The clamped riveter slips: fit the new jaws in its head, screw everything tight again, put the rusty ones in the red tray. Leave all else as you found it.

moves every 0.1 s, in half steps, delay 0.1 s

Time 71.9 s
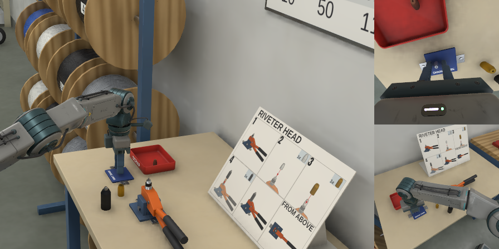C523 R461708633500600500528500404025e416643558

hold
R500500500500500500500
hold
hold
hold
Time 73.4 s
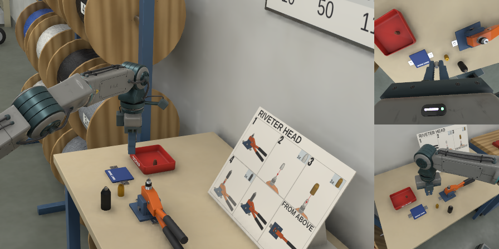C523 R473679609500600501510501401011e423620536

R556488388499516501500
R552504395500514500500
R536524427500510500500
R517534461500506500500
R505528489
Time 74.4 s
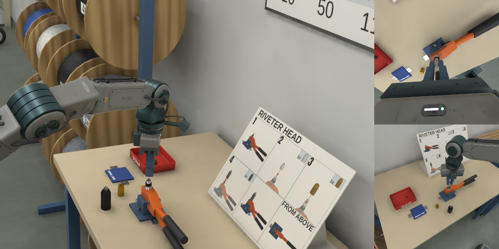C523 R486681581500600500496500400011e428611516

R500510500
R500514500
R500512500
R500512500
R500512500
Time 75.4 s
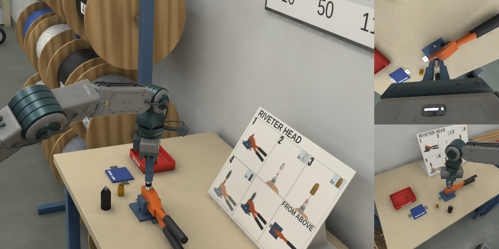C523 R486685581500600499496499400029e429612517

hold
R500496500
R500476500
R496456504500496500500
R478454520500492500500
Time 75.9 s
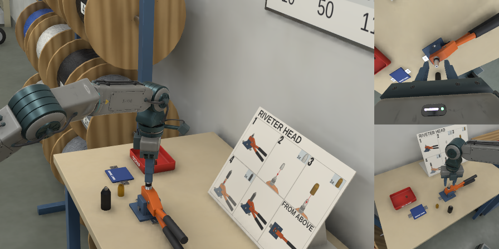C523 R486682581500600500496500400039e428612517

R454474542500488500500
R432510565500486500500
R421542574500486500500e490506534
R427574568500486500500
R443590554500488500500
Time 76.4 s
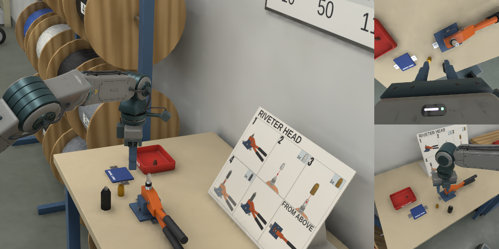C523 R472683595500600500507500400039e424610522

R465586531500492500500
R483566515500494500500
R494536503
R499512501
R500502500
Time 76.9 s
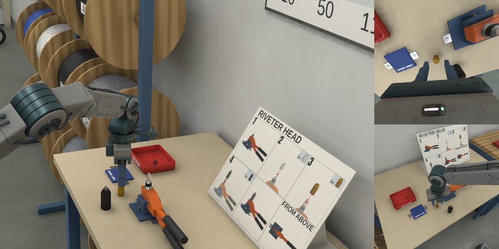C523 R465700601500600500513500401039e426615528

hold
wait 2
R500518500
R500538500
R500550500
R500544500
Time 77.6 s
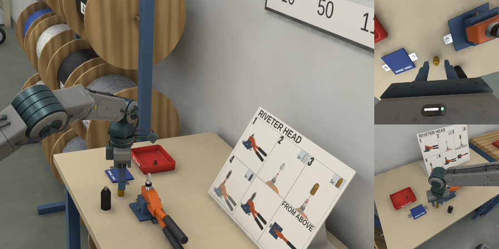C523 R465704601500600499513499401039e427617528

R499526499
R500510500
hold
hold
R500500500500500500461
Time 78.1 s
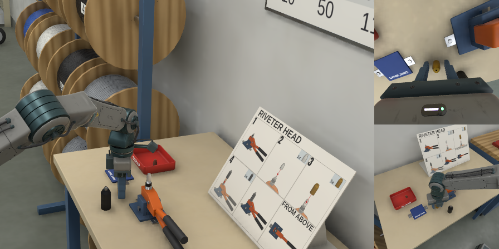C523 R465710601500600500513500401039e428620529

hold
hold
hold
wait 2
R500474500500502500500
R503444497500504500500
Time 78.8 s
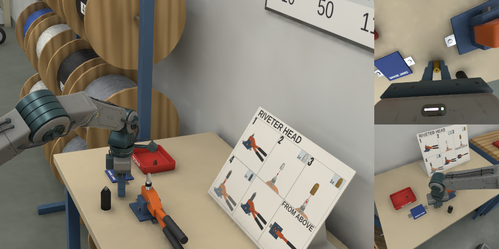C523 R465710601500600500513500401017e428620529

R511406488501508499500
R523388478500510500500
R540382464501512501500
R555396448500514503500
R573420432500514500500
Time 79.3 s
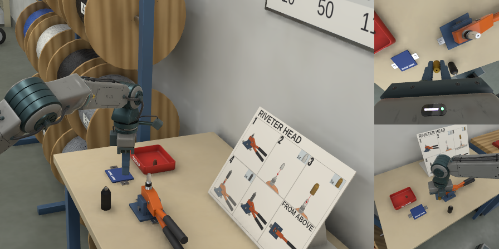C523 R470687597500600500506500400017e424611524

R577446427500512500500
R561486442500510500500e520510473
R539514462e519514483
R518520484499504499500e511510491
Re504502498
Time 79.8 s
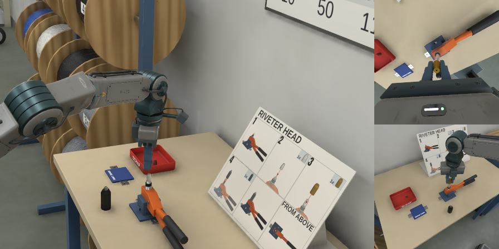C523 R485677581500600500496500400017e427610516

hold
hold
R500516500
R500528500
R500534500
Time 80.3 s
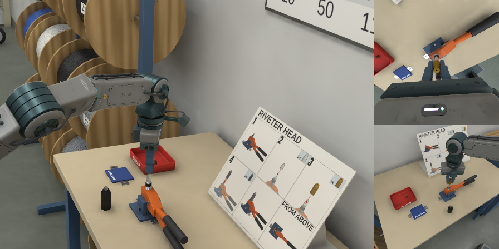C523 R486679581500600500495500400017e428611516

R500528500
R499522499
R500516500
R500510500
hold
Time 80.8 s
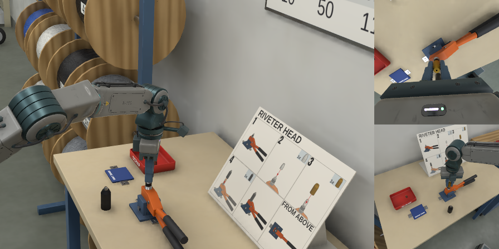C523 R486686581500600500495500400017e429613516

hold
R500502500500520500500
R500504500500558500500
R500504500500588500500
R500504500500600500500
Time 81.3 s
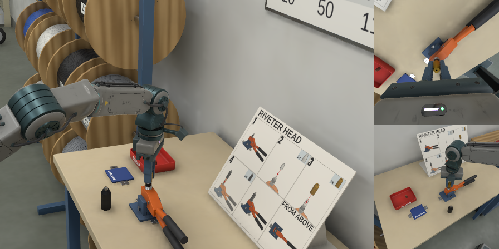C523 R486686581500600500470500405017e428612517

R500504500500600500500
R500504500500600500500
R501504501500600500500
R501504501500602500500
R501504501500602500500
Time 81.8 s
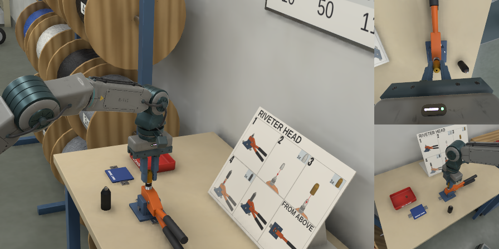C523 R486686581500600500407500463017e425609521

R501504501500600500500
R501504501500600500500
R501504501500602500500
R503504503500602500500
R503504503500600500500
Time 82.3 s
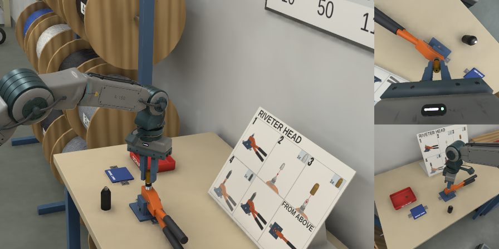C523 R485686581500600500413500550017e421607525

R503504503500600500500
R504504501500600500500
R504504501500602500500
R504504501500602500500
R504502501500600500500
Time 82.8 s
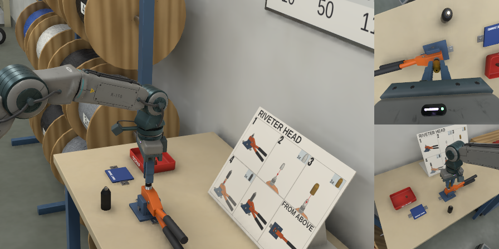C523 R485686581500600500484500599017e417606530

R504502501500600500500
R504504501500602500500
R503504500500602500500
R503504500500600500500
R503504500500600500500
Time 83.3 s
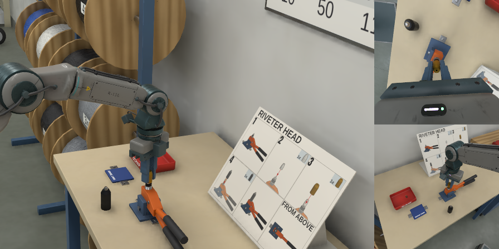C523 R485686581500600500567500575017e414606535

R503504500500600500500
R503504500500602500500
R503504500500602500500
R503502500500596500500
R501502499500564500500
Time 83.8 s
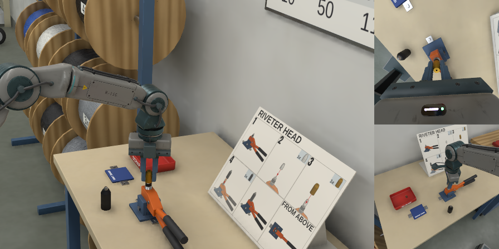C523 R486686581500600500600500495017e410607540

R501502499500528500500
hold
hold
R500500500500500500511
hold
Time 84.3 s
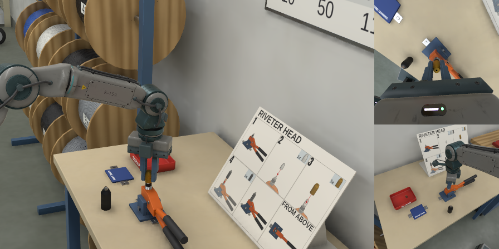C523 R486686581500600500597500475017e409607541

hold
hold
R500500500500494500500
R501500499500456500500
R501502499500410500500
R501500499500382500500
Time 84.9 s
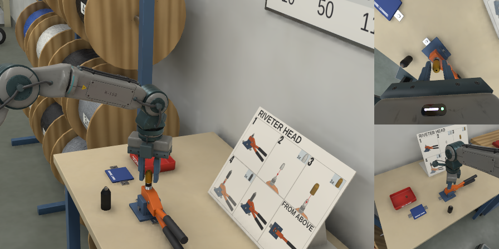C523 R486686581500600500599500487028e410607541

R500500500500374500500
R500498500500374500500
R499500499500376500500
R500500500500376500500
R500500500500374500500
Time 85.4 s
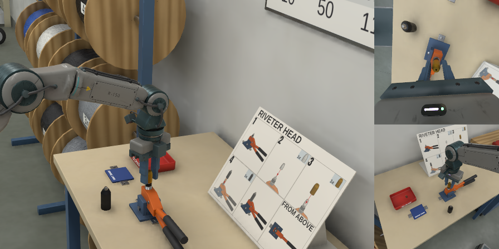C523 R486687581500600500558500581028e413606535

R500498500500374500500
R499498499500376500500
R500498500500376500500
R500500500499374501500
R500500500499374501500
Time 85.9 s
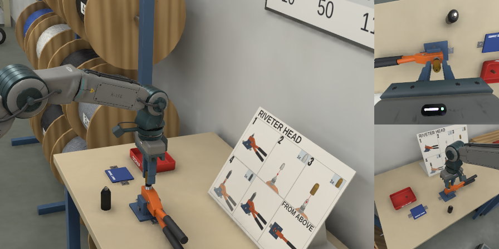C523 R486686581500600500452500588028e417606530

R500500500500376500500
R501500499501376501500
R499500499501374501500e522508474
R500500500500374500500
R499500499500376500500
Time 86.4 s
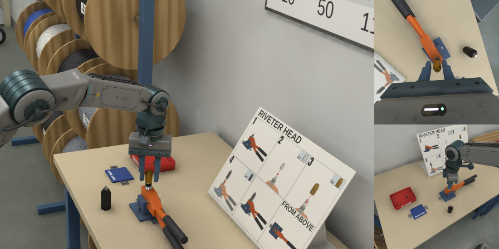C523 R486686581500600500400500495028e422608524

R500500500500376500500
R500500500500376500500
R500500500500374500500
R499500499501380501500
R500500500501420501500
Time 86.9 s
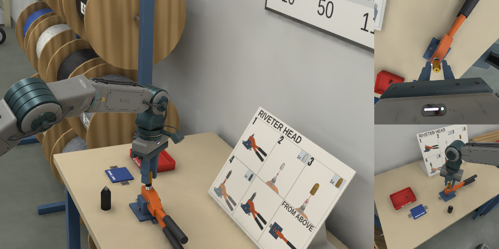C523 R486686581500600500461500408028e426610519

R500500500500466500500
hold
hold
R500500500500502500472
R500500500
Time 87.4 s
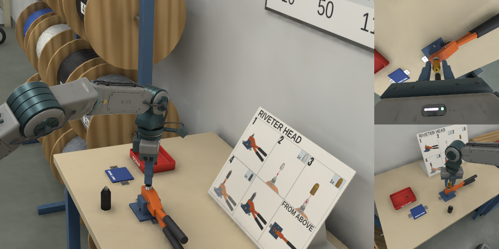C523 R486686581500600500496500400028e427611518

hold
hold
R500500497500506500500
R499500499500544500500
R500500500500592500500
